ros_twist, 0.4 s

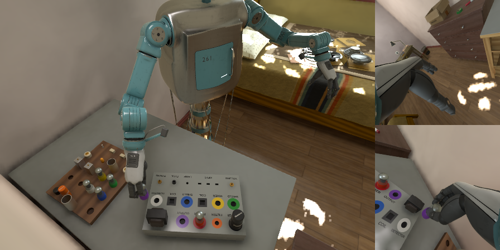R 478 -496 208, 0 0 -100, 83 -56 0, 19, tips 15 31 124, 24 65 125, 5 66 125. L 396 423 206, 0 0 -100, -100 0 0, 96, tips 15 12 123, 21 -106 124, 4 -106 125. Base. Camera 862 -517 816, -64 32 -70, 47 88 -3

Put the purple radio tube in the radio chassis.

right_twist: {linear: {x: 0.184, y: 0.163, z: -0.076}, angular: {x: -0.01, y: -0.01, z: 0.42}}
right_gripper: {position: 0.004}
right_thumb: {thumb_x: 0.000, thumb_y: 0.000, thumb_z: 0.000}
right_index: {index_x: 0.000, index_y: 0.000, index_z: 0.000}
right_middle: {middle_x: 0.000, middle_y: 0.000, middle_z: 0.000}
left_twist: {linear: {x: 0.000, y: 0.000, z: 0.000}, angular: {x: 0.00, y: 0.00, z: 0.00}}
left_gripper: {position: 0.096}
left_thumb: {thumb_x: 0.000, thumb_y: 0.000, thumb_z: 0.000}
left_index: {index_x: 0.000, index_y: 0.000, index_z: 0.000}
left_middle: {middle_x: 0.000, middle_y: 0.000, middle_z: 0.000}
cmd_vel: {linear: {x: 0.000, y: 0.000}, angular: {z: 0.000}}
